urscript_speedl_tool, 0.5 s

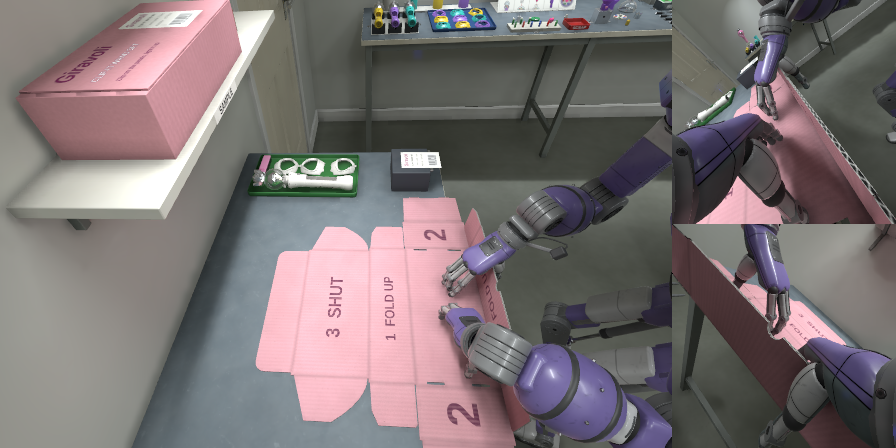R 277 739 481, -6 100 -1, -96 -6 -27, 96, tips 16 -8 124, 21 106 124, 5 101 125, -13 107 122. L 213 730 331, -4 100 -1, 1 -1 -100, 96, tips 15 9 123, 21 -107 123, 3 -109 123, -13 -112 119. Base. Camera 1552, -5 73 68, 100 6 0

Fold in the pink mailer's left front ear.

speedl(in_tool([0.000, 0.000, 0.000, 0.00, 0.00, 0.00]), a=5) # right
rq_move(1) # right
set_thumb([0.000, 0.000, 0.000]) # right
set_index([0.000, 0.000, 0.000]) # right
set_middle([-0.003, 0.010, 0.000]) # right
set_ring([0.000, 0.000, 0.000]) # right
speedl(in_tool([-0.025, 0.212, -0.059, 0.16, 0.40, -0.74]), a=5) # left
rq_move(0) # left
set_thumb([0.000, 0.018, -0.005]) # left
set_index([0.000, -0.011, -0.005]) # left
set_middle([0.000, -0.006, -0.002]) # left
set_ring([0.000, 0.000, 0.000]) # left
set_base([0.000, 0.000, 0.000])
